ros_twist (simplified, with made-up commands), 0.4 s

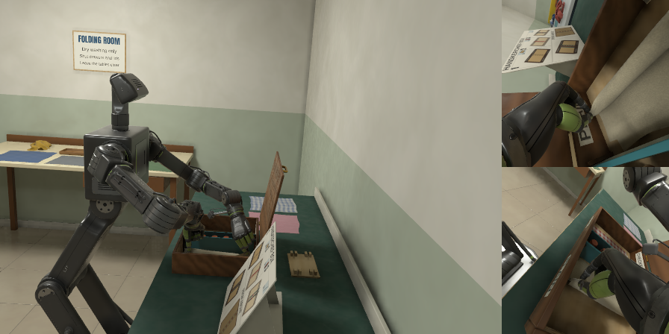R 303 -35 63, 1 0 -100, 0 100 0, 0, tips 15 39 124, 17 52 124, 6 45 63, -10 43 56, -22 41 51. L 528 -31 63, 46 0 -89, 0 100 0, 0, tips 16 -40 123, 16 -55 124, 6 -45 63, -10 -43 56, -22 -42 51. Base. Camera 513 -1620 777, 1 97 -23, 100 1 6

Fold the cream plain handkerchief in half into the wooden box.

right_twist: {linear: {x: 0.001, y: -0.072, z: -0.042}, angular: {x: 0.00, y: 0.00, z: 0.00}}
right_gripper: {position: 0.000}
right_thumb: {thumb_x: 0.000, thumb_y: 0.000, thumb_z: 0.000}
right_index: {index_x: 0.000, index_y: 0.000, index_z: 0.000}
right_middle: {middle_x: 0.000, middle_y: 0.000, middle_z: 0.000}
right_ring: {ring_x: 0.000, ring_y: 0.000, ring_z: 0.000}
right_little: {little_x: 0.000, little_y: 0.000, little_z: 0.000}
left_twist: {linear: {x: -0.002, y: -0.069, z: -0.040}, angular: {x: 0.00, y: 0.00, z: 0.00}}
left_gripper: {position: 0.000}
left_thumb: {thumb_x: 0.000, thumb_y: 0.000, thumb_z: 0.000}
left_index: {index_x: 0.000, index_y: 0.000, index_z: 0.000}
left_middle: {middle_x: 0.000, middle_y: 0.000, middle_z: 0.000}
left_ring: {ring_x: 0.000, ring_y: 0.000, ring_z: 0.000}
left_little: {little_x: 0.000, little_y: 0.000, little_z: 0.000}
cmd_vel: {linear: {x: 0.000, y: 0.000}, angular: {z: 0.000}}
